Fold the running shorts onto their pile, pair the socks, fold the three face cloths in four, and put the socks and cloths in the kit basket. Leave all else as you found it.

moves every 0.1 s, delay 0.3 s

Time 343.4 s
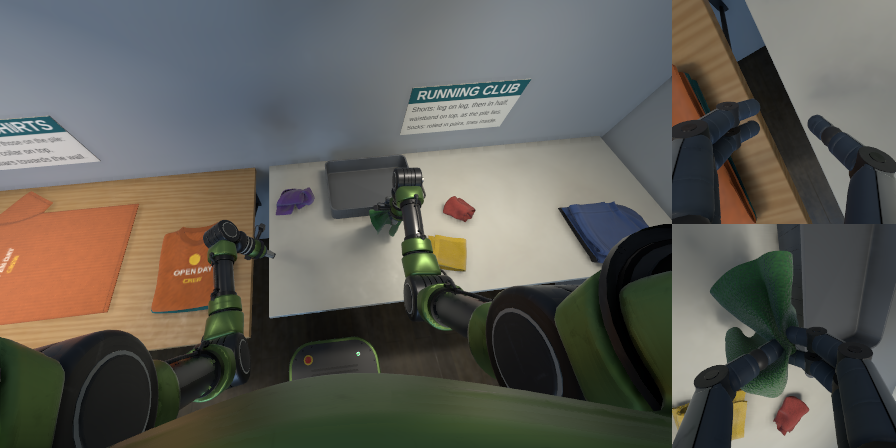C561 R550708380496589545491455589000t500492641i512510644m488507644e551648284 L429723348496593537590520461046t500532646i512469647m488469647e438653252

hold
hold
hold
hold
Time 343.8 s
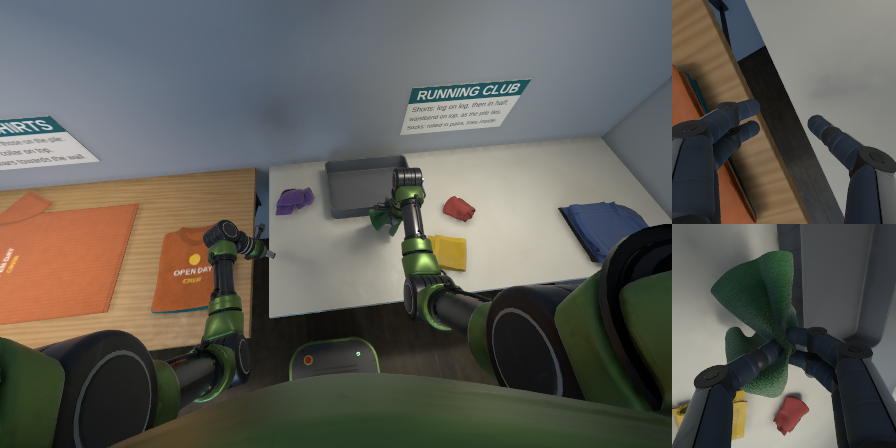C561 R550708380496589545491455589000t500492641i512510644m488507644e551648284 L429723348496593537590520461046t500532646i512469647m488469647e438653252

hold
hold
R501502493501499500500
R501506488502499500500
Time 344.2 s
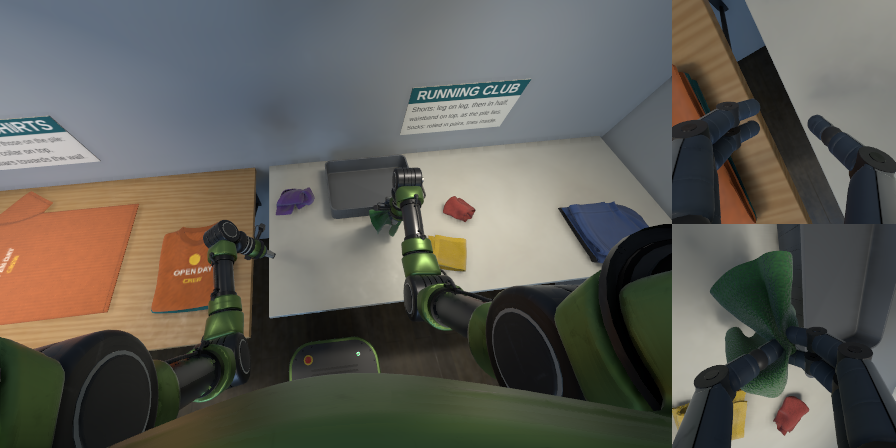C561 R550708380496589545491455589000t500492641i512510644m488507644e551648284 L429723348496593537590520461046t500532646i512469647m488469647e438653252

R502512480504499500500
R502515475505499501500
R503517472505499501500
R503517471505499501500
